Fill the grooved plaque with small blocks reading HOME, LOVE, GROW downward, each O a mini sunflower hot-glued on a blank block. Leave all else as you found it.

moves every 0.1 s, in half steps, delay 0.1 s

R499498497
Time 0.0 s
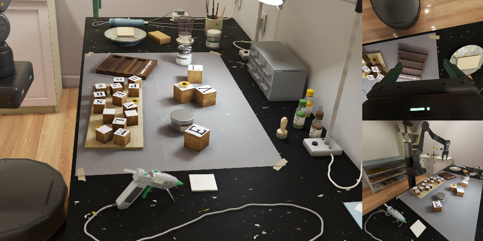C530 R422639711500600500494500600110e360530664

B502497501
B508488503
B516476506
B523465509
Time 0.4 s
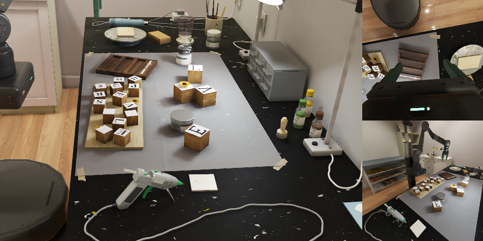C530 R424639708500600500493500600110e361530662

B528457511
B532452512
B534449512
B533450512
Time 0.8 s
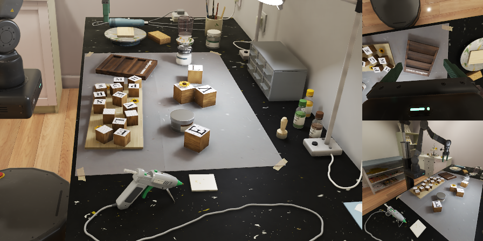C530 R436638693500600500490500599110e373530646

R500500500 B530454512
B526460510
B521469508
B514480505
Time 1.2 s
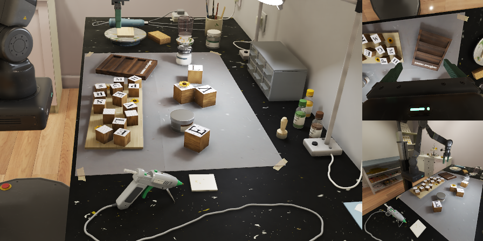C530 R448639678500600500487500599110e388530629

B506491502
hold
hold
hold
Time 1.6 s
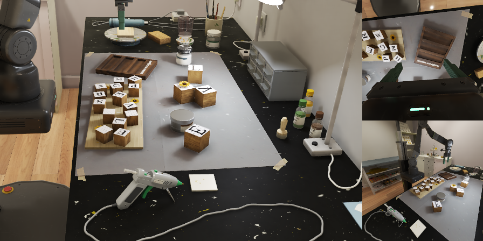C530 R450639676500600500486500599110e392530624

hold
hold
hold
R501498487500502500500
R505498474500504500460
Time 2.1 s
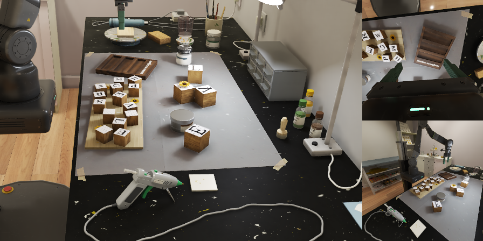C530 R450639676500600500486500599110e392530624

R513500440500512500460
R519500408500518500460
R525498384500522500500
R527498374499524502460
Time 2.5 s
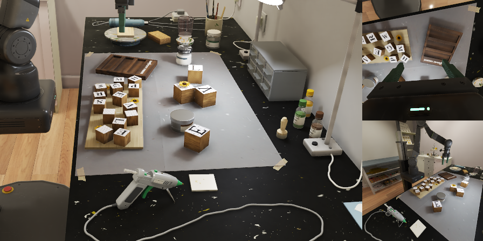C530 R453639664500600500494500600092e391529618

R529500371499526502460
R530500369497526501460
R530498369497526503460
R527498370497526503460
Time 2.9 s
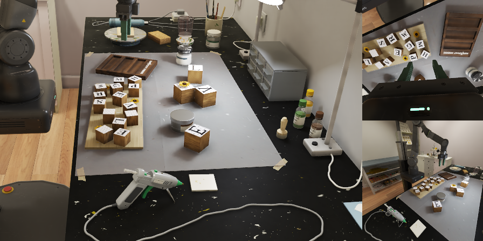C530 R459639636498600500513500599041e390527609

R529500371495526502500
R530500369494526504500
R530500369496526505500
R527500370496526505500
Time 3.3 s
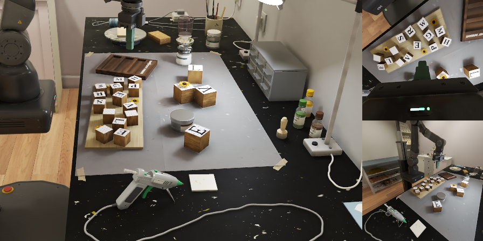C530 R465639608495600499532503595000e393527603

R529498371493524506500
R529498371493524506500
R530500369493526506500
R528500368493526506500
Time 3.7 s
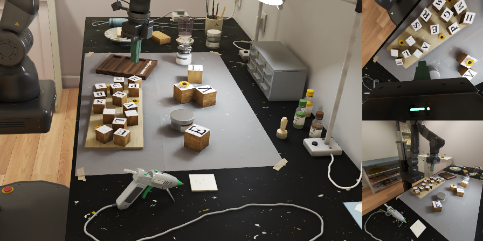C530 R472639580491600498549507587000e401529597

R528500368491526505500
R527498370491526505500
R529498371491526505500
R530500369491524505500
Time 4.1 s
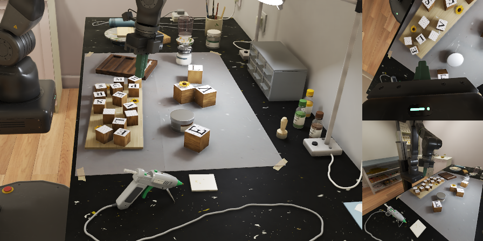C530 R477639552486599495565513575000e413533587

R529500371491524505500
R529498371491524505500
R528498372492526503500
R526500372490526502500
